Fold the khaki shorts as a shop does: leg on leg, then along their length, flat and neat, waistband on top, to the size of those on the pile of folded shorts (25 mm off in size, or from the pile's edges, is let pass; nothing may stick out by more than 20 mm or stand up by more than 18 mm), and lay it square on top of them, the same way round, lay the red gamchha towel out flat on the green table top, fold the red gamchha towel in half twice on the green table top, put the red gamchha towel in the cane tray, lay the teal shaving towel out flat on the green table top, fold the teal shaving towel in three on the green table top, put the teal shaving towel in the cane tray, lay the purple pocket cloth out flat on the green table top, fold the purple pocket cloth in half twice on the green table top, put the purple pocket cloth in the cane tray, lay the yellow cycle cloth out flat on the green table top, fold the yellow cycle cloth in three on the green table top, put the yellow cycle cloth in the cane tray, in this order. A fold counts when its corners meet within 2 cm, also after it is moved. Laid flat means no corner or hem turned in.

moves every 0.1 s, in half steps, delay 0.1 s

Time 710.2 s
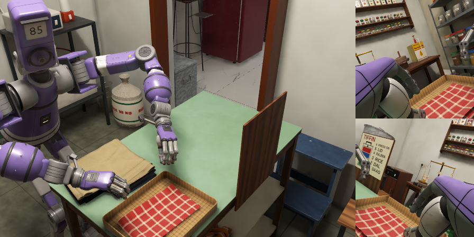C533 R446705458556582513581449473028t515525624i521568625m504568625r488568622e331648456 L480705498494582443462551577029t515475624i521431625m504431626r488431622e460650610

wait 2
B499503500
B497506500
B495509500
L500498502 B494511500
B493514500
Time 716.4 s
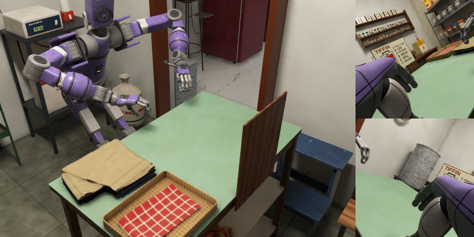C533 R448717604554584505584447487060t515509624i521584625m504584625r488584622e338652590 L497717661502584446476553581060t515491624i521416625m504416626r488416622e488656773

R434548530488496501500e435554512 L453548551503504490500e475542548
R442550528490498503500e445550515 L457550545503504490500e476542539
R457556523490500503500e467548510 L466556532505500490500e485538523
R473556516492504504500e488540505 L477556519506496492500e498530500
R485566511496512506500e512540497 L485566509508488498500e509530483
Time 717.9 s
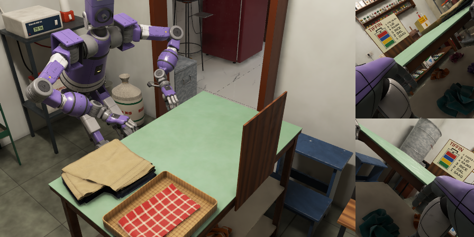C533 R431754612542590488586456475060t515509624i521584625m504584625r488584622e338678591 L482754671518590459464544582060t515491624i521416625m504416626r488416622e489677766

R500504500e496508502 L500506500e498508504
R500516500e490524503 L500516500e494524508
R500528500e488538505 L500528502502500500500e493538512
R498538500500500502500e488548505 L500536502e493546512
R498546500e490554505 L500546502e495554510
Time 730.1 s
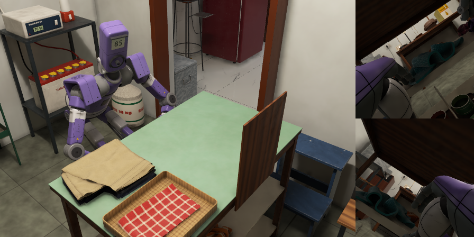C533 R455828611570554454545416470050t515514624i521579625m504579625r488580622e352784615 L490840639537578450453563562096t515511623i521402626m504395625r488395622e476779741

L517500489
L521502485
L519506483
L515512487
L510516493
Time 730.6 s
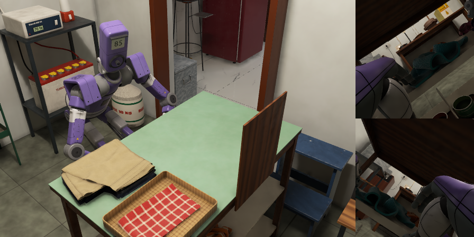C533 R455828611571554454545416470050t515514624i521579625m504579625r488580622e352784615 L493839635537578450453563562096t515511623i521405627m504395625r488395622e477779738

L506520498i500505500
Li500506501
L502516500
Li500510502
hold
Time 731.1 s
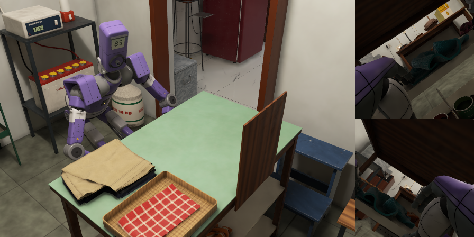C533 R455828611571554454545416470050t515514624i521579625m504579625r488580622e352784615 L494841635538577449454563562096t515511623i521398625m504395625r488395622e476780737

hold
L498510504
L494510508
L489510515
L485510519
L487510517
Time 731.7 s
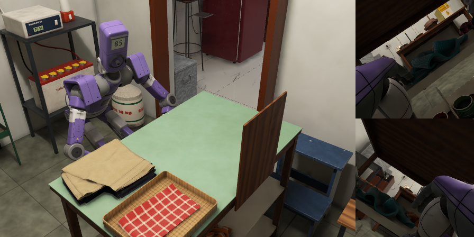C533 R455828611571554454545416470050t515514624i521579625m504579625r488580622e352784615 L493841636538578449453563562096t515511623i521398625m504395625r488395622e476780739

L491510513i500513503
L494510508
L496510506
hold
hold
L498502504
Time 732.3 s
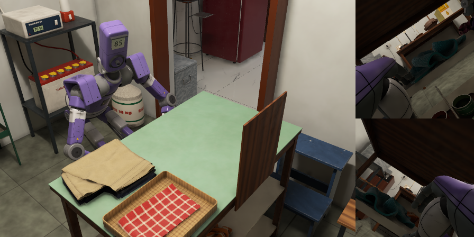C533 R455828611571554454545416470050t515514624i521579625m504579625r488580622e352784615 L492841638538578449453563562096t515511623i521397625m504395625r488395622e476780740

L498494504
L498488502
L498488500
L500492500
Li500504500
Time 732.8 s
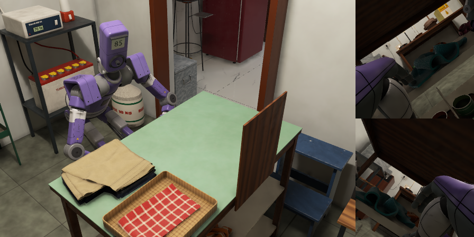C533 R455828611571554454545416470050t515514624i521579625m504579625r488580622e352784615 L491838638537579450453562563095t515511623i521408627m504395625r488395622e477779742

Li499502500
Li499500500
hold
L504500498
L513500489i500499500
L521500483
L525502478i500498499
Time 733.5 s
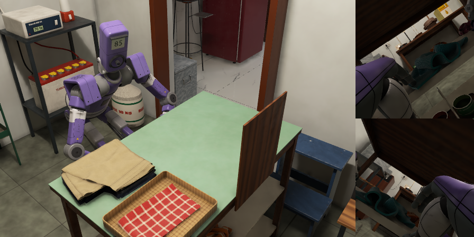C533 R455828611570554454545416470050t515514624i521579625m504579625r488580622e352784615 L493838637537579451453562563095t515511623i520407627m504395625r488395622e477779740

L519500483e509496481
L509500489i500498499
Li501498500
Li501494499
Li501493499
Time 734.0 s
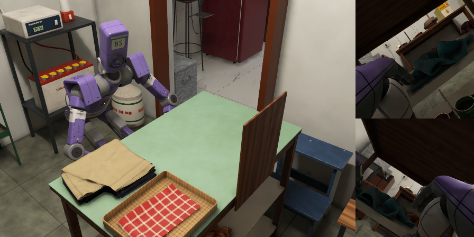C533 R455828611570554454545416470050t515514624i521579625m504579625r488580622e352784615 L496838634537579451453562563096t515511623i521404626m504395625r488395622e478778738

Li500493498
L500506500i500496499
L500512500
L500518500
L498518500
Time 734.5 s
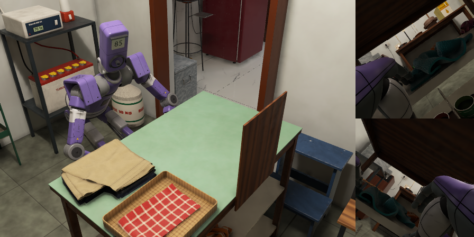C533 R455828611570554454545416470050t515514624i521579625m504579625r488580622e352784615 L496840634537579451453562563096t515511623i521396625m504395625r488395622e478779737

L498512500
L500508500
Li500503501
hold
L500504500i500505502m500502501
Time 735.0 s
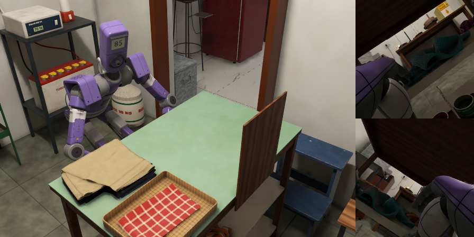C533 R455828611570554454545416470050t515514624i521579625m504579625r488580622e352784615 L496841634537578450453562562096t515511623i521393624m504394625r488395622e477780736

L498504502
L496504504i500506502m501503501
L492504508
L489504513i500506502
L485504515i500507502
L485506515
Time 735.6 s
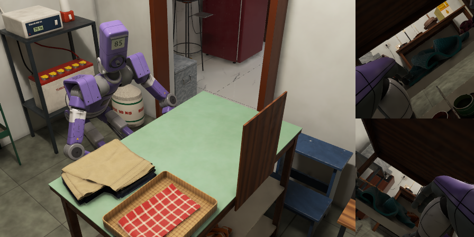C533 R455828611571554454545416470050t515514624i521579625m504579625r488580622e352784615 L494841636537578450453562562096t515511623i521394624m504395625r488395622e476780738

L487506515i500507502m500502500
L491506513
Li500508502
L496506504
hold
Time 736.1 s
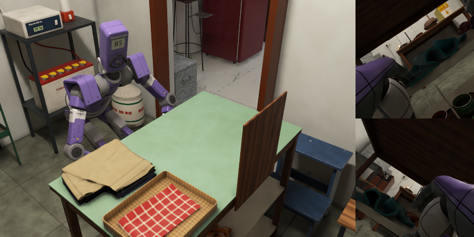C533 R455828611571554454545416470050t515514624i521579625m504579625r488580622e352784615 L493841638537578450453563562096t515511623i521395624m504396625r488395622e476780740

Li500508502
Li499509502
Lm499501500
Li499510503
Li500512503
Li500514503
Li500515503m501500500
Lm501499500
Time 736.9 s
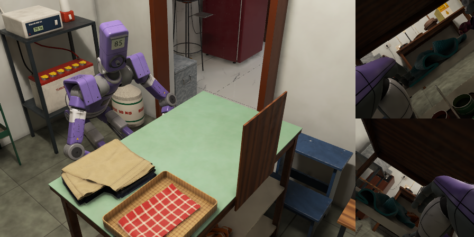C533 R455828611571554454545416470050t515514624i521579625m504579625r488580622e352784615 L492841638538578450453563562096t515511623i521397625m504397625r488395622e476780740

L498502504
L498496504m500499500
L498490502
L500488500
L500490502
Li500505501
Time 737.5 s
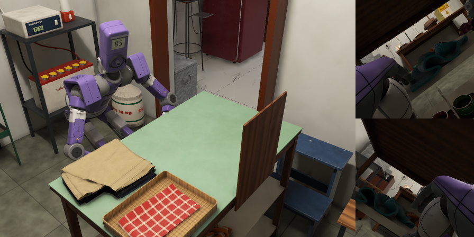C533 R455828611570554454545416470050t515514624i521579625m504579625r488580622e352784615 L492839638537578450453562563095t515511623i521407627m504396625r488395622e477779742

hold
hold
Li500501500
Rt500502500r500497500 L502498504t500490501i500501499m500506500r500505500
R502502502t500509500i500496500m500498500 L507496514498504498500t500484501i500504498m500511500r500510500
R506502504500502500500t500502500i500498500e510500499 L514492529498508498500t500485501i500505498m500512500r500511500
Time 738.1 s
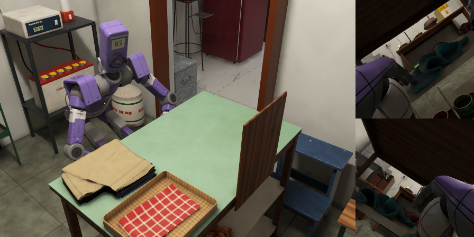C533 R455828611570554454545416470047t515516624i521578625m504579625r488578622e352784615 L493838639537578450454562563082t515503624i521410626m504401625r488400622e478778743

R510504507t500506500i500496500m500497500 L518488541498510498500t500487500i500507499m500512500r500511500
R513504509500502502500t500498500i500499500 L523482549498512498500t500489500i500504500m500512500r500511500
R515506513500502504500m500499500 L523482551496512498500t500494500i500505500m500512500r500511500e523460547
R519504517500504504500i500501500 L523482553496512498500t500495500i500505500m500505500r500510500
R525504521498508506500 L521480553498514500500t500501500i501500500r500505500
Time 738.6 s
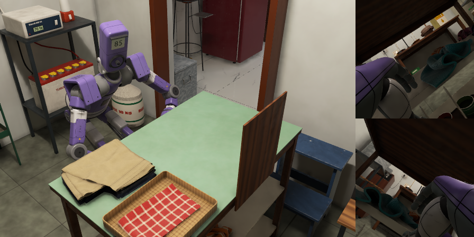C533 R459829614568555452545416469043t515518624i521576625m504576625r488577622e356786617 L498834651533576444461565566055t515488624i521418625m504419625r488417622e483769754

R530504524494510506500 L521480553500514500500t500492500i500504500m500501500r500503500
R534504528494508508500 L519478551500512500500t500499500i500502500m500502500
R536504530494508508500 L519480551500512500500t500494500i500505500
R540504532494508508500 L519478553500512500500t500502500i500501500
R542506534494510508500e550516537 L521480549500512500500i500499500m500501500
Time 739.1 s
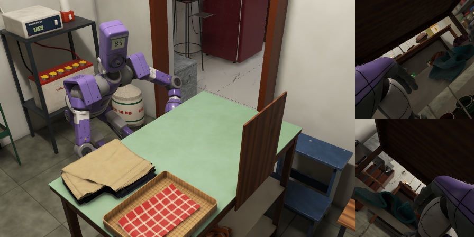C533 R467830621561557444549418469044t515518624i521576625m504576625r488577622e365791626 L503828665526576441469565570047t515483624i521422625m504420625r488420622e485758766

R544504531494510508500 L521482545500512500500
R546504529494512508500 L520482541500512500500i500499500
R548506527495514510500 L520482539500512500500
R552506527497514512500 L520482535500510500500
R556506525497514512500 L520484535500510500500
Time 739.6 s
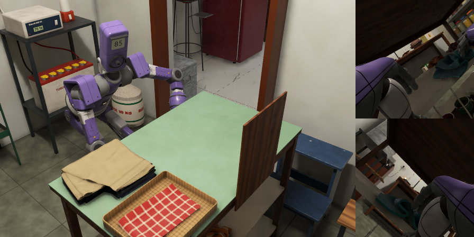C533 R479832628549559435552421467044t515518624i521576625m504576625r488577622e379793638 L508823675520576439476565573050t515486624i521421625m504421625r488420622e487748772

R551506523497512510500 L518486529500510502500
R539506518496510508500e558488535 L513490521500508502500
R527502512498506506500e543486517 L509494513
Re520492505 L504496506
hold
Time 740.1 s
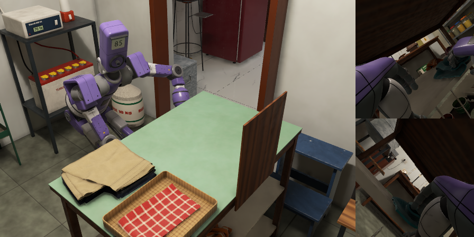C533 R488833632540560431554424465044t515518624i521576625m504576625r488577622e392791645 L511821680516577438480564574050t515486624i521421625m504421625r488420622e487744774

R500500500500500500500
hold
hold
R500500500
hold
L500498498
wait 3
R500498502498498494500
